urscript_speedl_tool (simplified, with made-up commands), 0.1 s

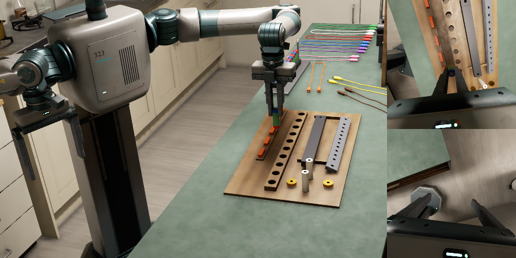R -430 693 1203, 0 100 0, -79 0 -62, 128. L 173 808 1592, 0 100 0, 91 0 -42, 20. Base. Camera 960, -5 47 88, 99 11 0

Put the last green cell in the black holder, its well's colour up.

right: speedl(in_tool([0.000, 0.000, 0.000, 0.00, 0.00, 0.00]), a=5)
right: rq_move(0)
left: speedl(in_tool([0.227, -0.063, -0.033, 0.00, 0.00, 0.00]), a=5)
left: rq_move(255)
set_base([0.000, 0.000, 0.00])
